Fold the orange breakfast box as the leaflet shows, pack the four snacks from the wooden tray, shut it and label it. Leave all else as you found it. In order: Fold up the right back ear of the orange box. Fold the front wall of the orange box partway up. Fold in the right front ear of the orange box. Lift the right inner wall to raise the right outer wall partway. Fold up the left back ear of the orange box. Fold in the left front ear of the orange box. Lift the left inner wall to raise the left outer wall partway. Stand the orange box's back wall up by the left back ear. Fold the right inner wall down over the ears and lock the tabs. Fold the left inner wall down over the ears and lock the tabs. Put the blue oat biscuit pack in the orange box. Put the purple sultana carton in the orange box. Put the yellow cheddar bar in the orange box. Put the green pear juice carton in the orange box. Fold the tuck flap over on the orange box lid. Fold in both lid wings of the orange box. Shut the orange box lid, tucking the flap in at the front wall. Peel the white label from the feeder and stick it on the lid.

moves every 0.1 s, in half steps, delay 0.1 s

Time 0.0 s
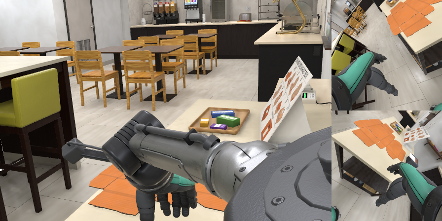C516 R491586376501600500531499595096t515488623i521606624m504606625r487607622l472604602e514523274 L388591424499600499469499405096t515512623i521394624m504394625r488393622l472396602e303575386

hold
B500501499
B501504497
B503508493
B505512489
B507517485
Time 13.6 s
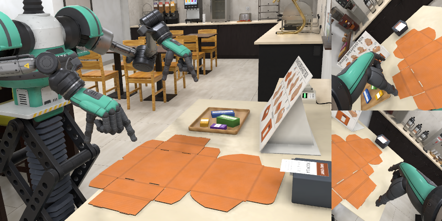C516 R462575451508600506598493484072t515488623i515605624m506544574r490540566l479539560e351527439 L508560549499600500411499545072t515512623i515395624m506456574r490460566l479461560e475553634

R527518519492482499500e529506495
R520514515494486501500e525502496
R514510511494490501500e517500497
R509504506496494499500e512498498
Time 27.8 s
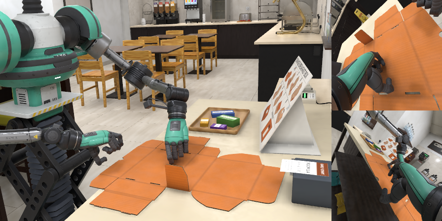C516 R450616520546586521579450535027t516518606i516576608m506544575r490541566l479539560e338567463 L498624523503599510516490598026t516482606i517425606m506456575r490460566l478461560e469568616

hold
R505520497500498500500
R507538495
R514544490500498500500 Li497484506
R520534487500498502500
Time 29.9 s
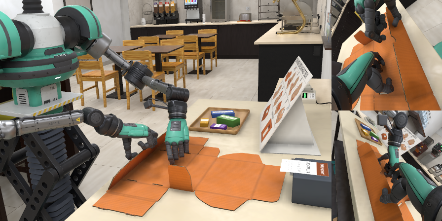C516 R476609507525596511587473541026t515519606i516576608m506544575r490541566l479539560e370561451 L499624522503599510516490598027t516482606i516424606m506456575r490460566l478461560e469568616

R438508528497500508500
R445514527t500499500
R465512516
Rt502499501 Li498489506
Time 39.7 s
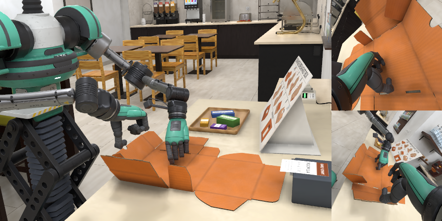C516 R472584472516597519561475575027t516518606i516576608m506544575r490540566l479539560e370543441 L499623522503599510516490598027t516482606i516425606m506456575r490460566l478461560e469568616

hold
R516528525490502509500 L497516508
R529556554481504515500 L497500508
R541578580476506520500 L506478511506500501500
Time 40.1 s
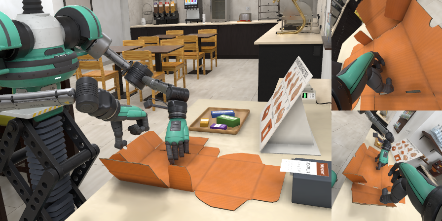C516 R473588475512598515563480575027t516518606i516576608m506544575r490540566l479539560e374545442 L499623523503599511516489598028t516482606i516423608m506456575r490460566l478461560e470568616

R544584587474506522500 L522462514500500502500i499491504
R542590588472506522500 L556460528489498502500i500498500
R537590583474506520500 L584468541482498501500i501508496
R527586565479506515500e570524542 L608482555477496502500i501509495
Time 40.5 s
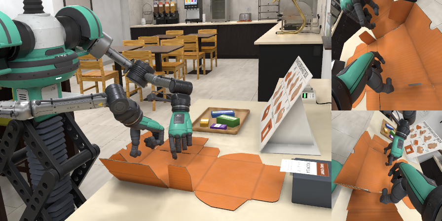C516 R481605490497600498567504574027t516518606i516576608m506544575r490540566l479539560e392551449 L505617526501600508516492598031t516482606i515415612m506456575r490460566l478461560e471565620

R519580544486504510500e549520535 L616490558473496504500
R509566520 L612502555475494504500i500503499
R503552507 L596514547477496502500
R498538500 L564530529486498502500
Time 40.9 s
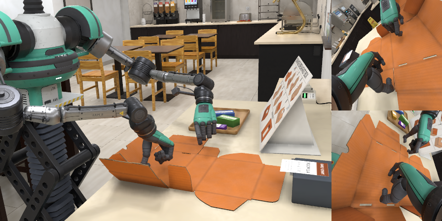C516 R485620498490599490568514572027t516518606i516576608m506544575r490540566l479539560e398555455 L528615537498600490512510599027t516482606i516424608m506456575r490460566l478461560e473563619

R498530500500500500500 L532540516492498501500
R496524499 L511540506
R494524497 L504530503
Ri499503504 L502518498
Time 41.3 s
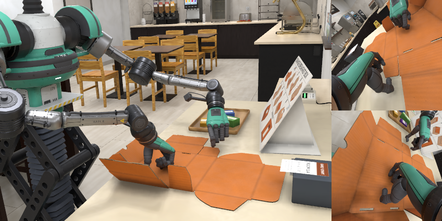C516 R485623498492599491568512572026t516518606i517573604m506544575r490540566l479539560e398556455 L534622540498599484511516598027t516482606i516424608m506456575r490460566l478461560e473564615

Ri499505505
R492522497
Ri498506506
Ri498507506 Lt500499500
Ri498508506 L501502496
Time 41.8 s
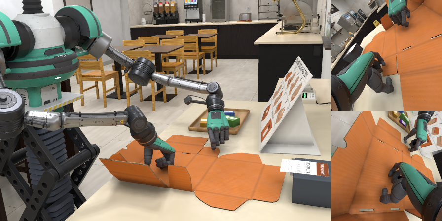C516 R485623498493599492569511572025t516518606i517572605m506544575r490540566l479539560e398556455 L534623540498599485511515598027t516482606i516424608m506456575r490460566l478461560e473564615

R493526495i498509506 L497500491
R493528495i498510507 L496498485500502500500
L495498483
Ri497511507 L497496483502500500500t500501500
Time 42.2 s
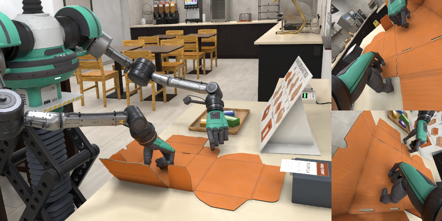C516 R485623498493599492568510572026t516518606i517573606m506544575r490540566l479539560e398556455 L533623537498599485512515598026t516482606i516424608m506456575r490460566l478461560e473564614

R494530497i497512507 L498490486506500499500
L498476486508500499500
Ri497513507 L497462483510500500500
R493530495 L494452477508500499500
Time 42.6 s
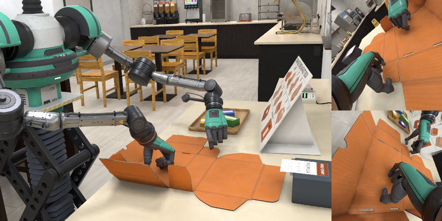C516 R485623498493599492568510572025t516518606i517572606m506544575r490540566l479539560e398556455 L531618535499599490512510599027t516482606i516424608m506456575r490460566l478460560e474563614

Ri497514506 L491452470504500501500
Ri497515506 L488456463496500501500
L485462457485500504500
Ri497515506 L482474450477500504500e494508499
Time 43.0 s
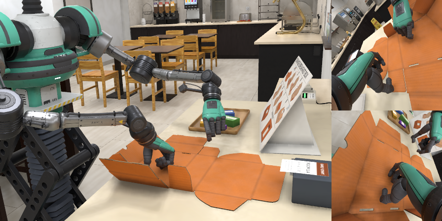C516 R485623498493600492568510572026t516518606i517573606m506544575r490540566l479539560e398556455 L528609528499599487512513598027t516482606i516424608m506456575r490460566l478461560e475562614

Ri497515506 L480488448473500504500
Ri497516506 L479504446475500504500
L477520441479500503500
L478534439
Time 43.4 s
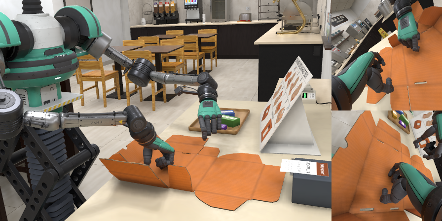C516 R485623498493599492568510572026t516518606i517573606m506544575r490540566l479539560e398556455 L523608517497596471512529595027t516482606i516424608m506456575r490460566l478461560e472565611

L479546444500500500500
Ri497517505 L482552452506500499500
L488552463508500499500
L495542479
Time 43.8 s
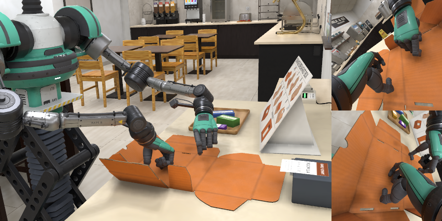C516 R485623498493599492568510572026t516518606i517574606m506544575r490540566l479539560e398556455 L519617507497596473512527596027t516482606i516424608m506456575r490460566l478461560e470567603

L502520490504500501500
L509492508
L516462523504500501500
L525448545
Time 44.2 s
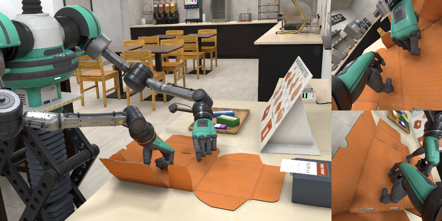C516 R485623498493600492568510572026t516518606i517575606m506544575r490540566l479539560e398556455 L519616508497597475512525596027t516482606i516424608m506456575r490460566l478460560e471567603

L532450560
L535460579500498500500
L535464593500496498500
L525464606499492496500e494490596
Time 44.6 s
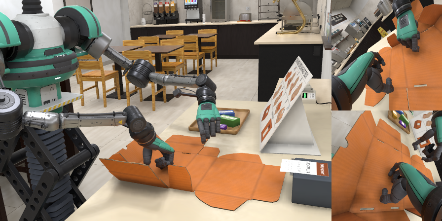C516 R485623498493600493568510572026t516518606i517575606m506544575r490540566l479539560e398556455 L525607523499597476511524596027t516482606i516424608m506456575r490460566l478460560e472565615

L514460612499490494500
L490470608497484495500
Ri497516506 L457498596496478499500
L427530583493474503500
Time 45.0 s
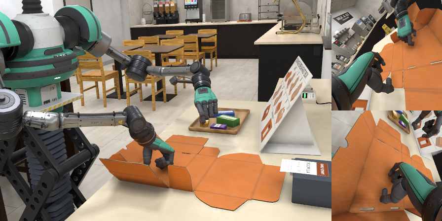C516 R485623498493600492568510572026t516518606i517574606m506544575r490540566l479539560e398556455 L523601544505596474501526597027t516482606i516424608m506456575r490460566l478460560e466563639

L409552572493472503500
L400562566491470505500
L396566566491470505500
L397562556495472505500
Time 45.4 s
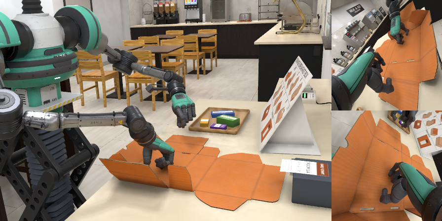C516 R485623498493600492568510572026t516518606i517575606m506544575r490540566l479539560e398556455 L503611558509595470480531593027t516482606i516424608m506456575r490460566l478460560e448557662

L397556535503476507500
L405542500514482511500
L421528464528490513500
L451514453529494511500
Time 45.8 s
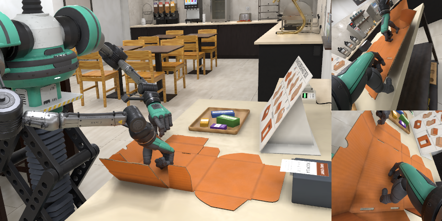C516 R485623498493599492568510572027t516518606i517575606m506544575r490540566l479539560e398556455 L483620561507598479467522592027t516482606i516424608m506456575r490460566l478461560e437559666

L481504470517498505500
L499502492508500503500
hold
hold
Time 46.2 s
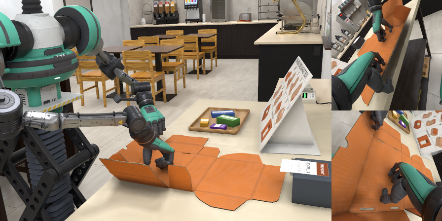C516 R485623498493599492568510572026t516518606i517575606m506544575r490540566l479539560e398556455 L480620557505599487466514593027t516482606i516424608m506456575r490460566l478460560e436565662

hold
L504502499
L506504499
L509504497
hold
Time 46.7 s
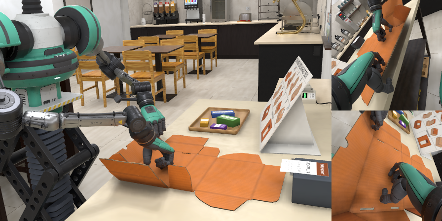C516 R485623498493599492568510572027t516518606i517575606m506544575r490540566l479539560e398556455 L480620557505599487466514593027t516482606i516424608m506456575r490460566l478460560e436565662

hold
hold
L524498528494486489500
L545492556489476480500
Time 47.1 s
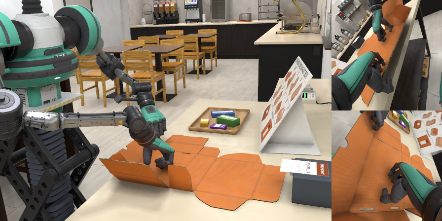C516 R485623498493600493568510572026t516518606i517575606m506544575r490540566l479539560e398556455 L481620558508599486464516592027t516482606i516424608m506456575r490460566l478460560e435565663

L565490562490476478500
L581488538491488482500e498486512
L596492496497508493500e555498485
Ri497515506 L604492461504526503500e593516453
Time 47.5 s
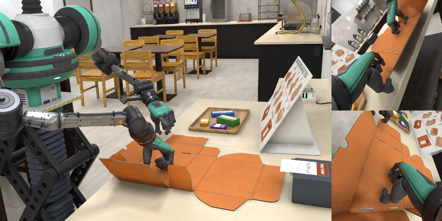C516 R485623498494599492568510572027t516518606i517575606m506544575r490540566l479539560e398556455 L496618566520596481459526587027t516482606i516424608m506456575r490460566l478460560e434561666

L612492438507538507500e601540418
L612492428507544509500e600546389
L611490421506548511500e605536368
L609490421506548511500
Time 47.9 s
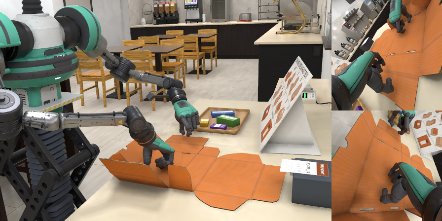C516 R485623498493599492568510572026t516518606i517575606m506544575r490540566l479539560e398556455 L517616553509598482484520597027t516482606i516424608m506456575r490460566l478460560e455568646

L600500426507544509500
L588510436507538507500
L560526457505526505500
L534540477502514502500
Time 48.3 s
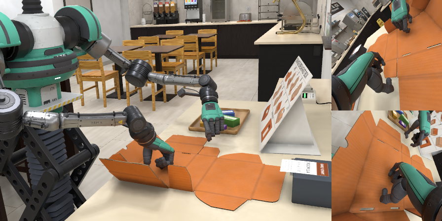C516 R485623498493600493568510572026t516518606i517574606m506544575r490540566l479539560e398556455 L533617540498599484510516598027t516482606i516424608m506456575r490460566l478460560e472565617

L517544497
L510534502
L506520501
hold
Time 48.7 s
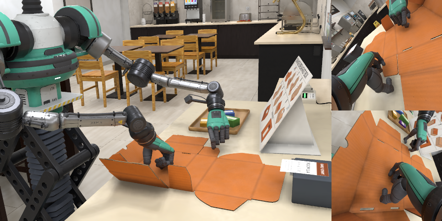C516 R485623498493599492568510572026t516518606i517574606m506544575r490540566l479539560e398556455 L534623539498599484512516598027t516482606i516424608m506456575r490460566l478460560e472565612

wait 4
L506506501
hold
hold
hold
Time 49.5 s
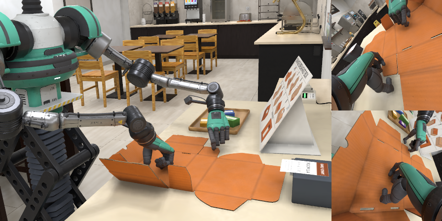C516 R485623498493599492568510572026t516518606i517574606m506544575r490540566l479539560e398556455 L534623539499599484511516598026t516482606i516424608m506456575r490460566l478460560e472565613

L503504494
L500504490
L497502483
L497502483502502500500
L498496486504502501500
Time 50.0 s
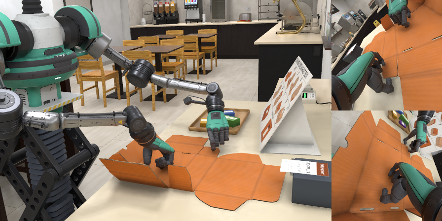C516 R485623498493599492568510572026t516518606i517574606m506544575r490540566l479539560e398556455 L533623537499599485512515598027t516483606i516424608m506456575r490460566l478460560e472565612

L498488486506500501500t500499500
L497472481508500499500
L494460477510500500500
L490452466t501497499
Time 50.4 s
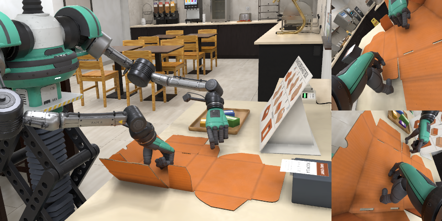C516 R485623498493599492568510572026t516518606i517574606m506544575r490540566l479539560e398556455 L533618536499600491512509599029t515485608i516424608m506456575r490460566l478460560e473564612

L487452459t502496498
L482458450491500503500t502495498
Ri497517506 L479468446485500504500t502494498
L477484443477500504500t501495498
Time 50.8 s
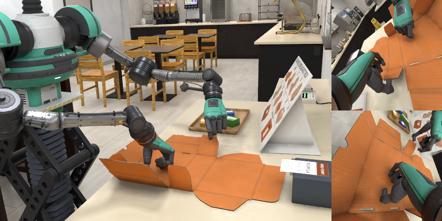C516 R485623498494599492569510572026t516518606i517574606m506544575r490540566l479539560e398556455 L530608529499599487512513598027t516482606i516424608m506456575r490460566l478460560e474563612

L477500441473500504500
L477520441473500504500
L478534439479500505500
L480540440t500502501
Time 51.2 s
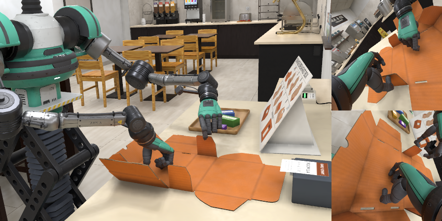C516 R485623498493599492568510572027t516518606i517575606m506544575r490540566l479539560e397556455 L524608517497596472512528595023t517479605i516424608m506456575r490460566l478460560e470567608

L479540442498500502500t500502501
Ri497515506 L482550452504500501500t499502501
L486552461506498499500t499502501
L494546475506498499500
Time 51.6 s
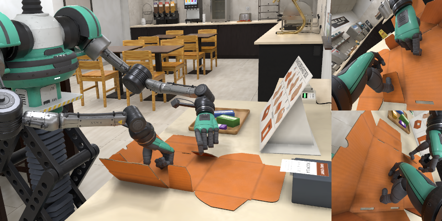C516 R485623498493599492568510572027t516518606i517575606m506544575r490540566l479539560e398556455 L520617507497596472512528595026t516481606i516424608m506456575r490460566l478460560e468569600

L498528488504500499500t500501501
L506500503
L512476514502500500500
L523456532502500500500e516488535
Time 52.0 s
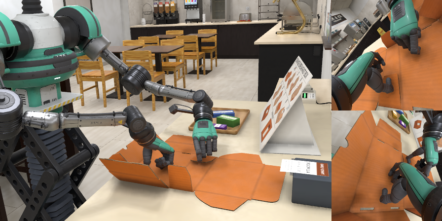C516 R485623498493599492568510572027t516518606i517575606m506544575r490540566l479539560e398556455 L519618507497597475512525596027t516482607i516424608m506456575r490460566l478460560e468569600

L530448552502500500500
L531454568
L527462578498498500500
L511454581494492497500
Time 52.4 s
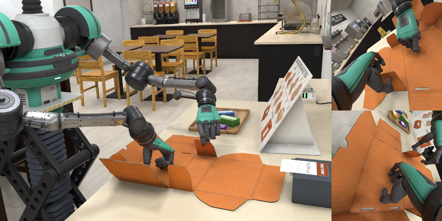C516 R485623498493600492568510572027t516518606i517575606m506544575r490540566l479539560e398556455 L524608520498597475511525596027t516482607i516424608m506456575r490460566l478460560e471567611

L490442582491486494500
L468448584491480494500
L453470585491474494500
L439508585494470499500
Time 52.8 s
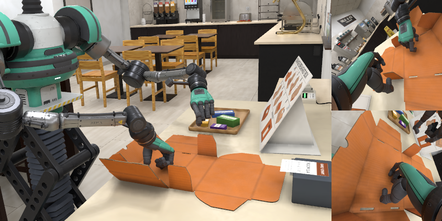C516 R485623498493600492568510572026t516518606i517575606m506544575r490540566l479539560e398556455 L519598536507595470500530595027t516482607i516424608m506456575r490460566l478460560e463569634

L431542586498466502500
L427564585501464504500
Ri497515506 L427568585503462507500
L427568585503462507500
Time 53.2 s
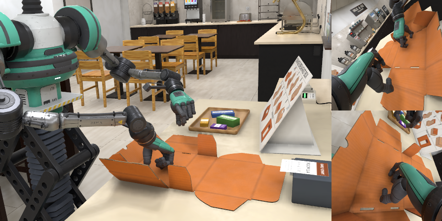C516 R485623498493600492568510572027t516518606i517575606m506544575r490540566l479539560e398556455 L504607554513595472476531592027t516482607i516424608m506456575r490460566l478460560e445566657

L426566577503466507500
L425558548507478507500
L429546512514490511500
L436530469520506514500
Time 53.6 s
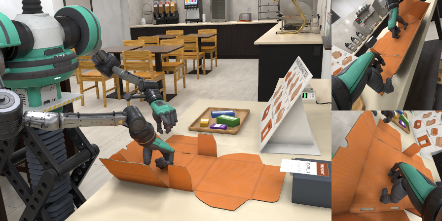C516 R485623498493599492568510572027t516518606i517575606m506544575r490540566l479539560e398556455 L488618564513597478459525588027t516482607i516424608m506456575r490460566l478460560e428564665

L448516445522518514500
Ri498514506 L471506455515516509500
L491502480
L501502496
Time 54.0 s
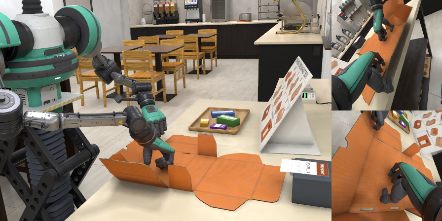C516 R485623498493600493568510572026t516518606i517574606m506544575r490540566l479539560e398556455 L480620557506599487466514593027t516482607i516424608m506456575r490460566l478460560e431569659

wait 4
Ri497514506 L504502499
L504502499500500502500
hold
hold
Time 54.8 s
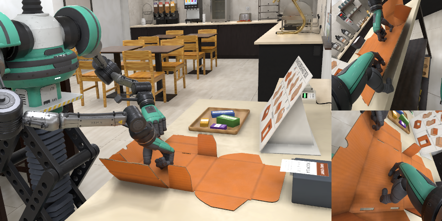C516 R485623498493599492568510572026t516518606i517574606m506544575r490540566l479539560e398556455 L480620557505599487466514593027t516482607i516424608m506456575r490460566l478460560e431570659

L518490491500508500500
L529478483500516500500
L537464472500526500500e560496480
L534458465502534502500e564500468
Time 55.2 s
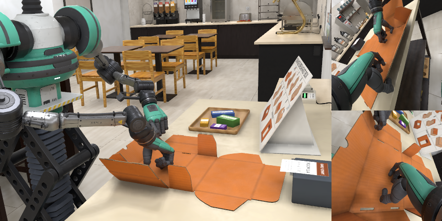C516 R485623498493599492568510572026t516518606i517574606m506544575r490540566l479539560e398556455 L483617555504599487473514595027t516482607i516424608m506456575r490460566l478460560e438569657

L524456451500542502500t500500499
L510460441500544500500t500499499
L491472436500544500500
L476482437500542500500t500499499
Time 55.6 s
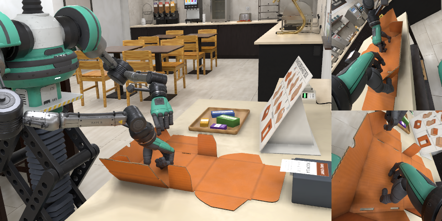C516 R485623498493599492568510572026t516518606i517574606m506544575r490540566l479539560e398556455 L486609545501599486500514599027t516483607i516424608m506456575r490460566l478460560e450570647

L461494443500540502500
L452504449500534502500
Ri497515506 L450516461500526502500
L452522472500520500500
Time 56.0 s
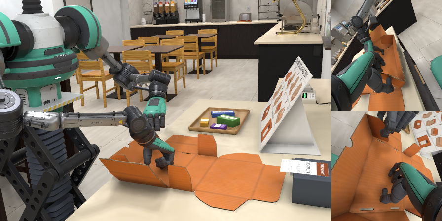C516 R485623498493599492568510572026t516518606i517574606m506544575r490540566l479539560e398556455 L477608534497599486526514595026t516482606i516424608m506456575r490460566l478460560e454574638

L460526483500512500500
L471524489500508500500
L490512496502502502500
L510494502500498502500
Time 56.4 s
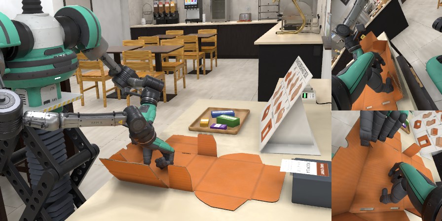C516 R485623498493599492568510572026t516518606i517574606m506544575r490540566l479539560e398556455 L469612531496599487534514593026t516482606i516424608m506456575r490460566l478460560e453575636

L534476514500492502500
L552466527500488500500
L561470545500482500500
L564478555500480500500
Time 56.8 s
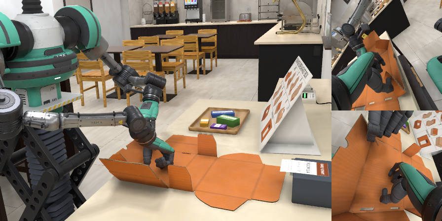C516 R485623498493600492568510572026t516518606i517574606m506544575r490540566l479539560e398556455 L476607535496599487529514595026t516482606i516424608m506456575r490460566l478460560e455572640

L574488557500478500500
L587494551500478498500
L601504550500488498500
Ri497515506 L608512555500500500500
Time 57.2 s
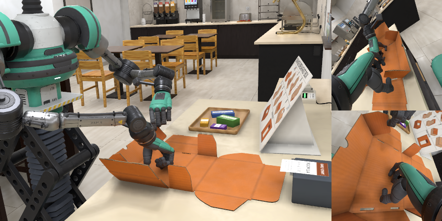C516 R485623498493599492568510572026t516518606i517574606m506544575r490540566l479539560e398556455 L490604546499599486515514598026t516482606i516424608m506456575r490460566l478460560e455567647

L608524567500510500500
L600538578500512502500
L586550577500512502500
L574558569500512502500
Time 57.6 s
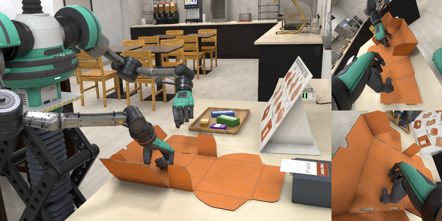C516 R485623498493600492568510572026t516518606i517574606m506544575r490540566l479539560e398556455 L510610560498599485520515597026t516482606i516424608m506456575r490460566l478460560e459566645

L551560545500508502500
L529560523
L513548508502502500500
L508534501
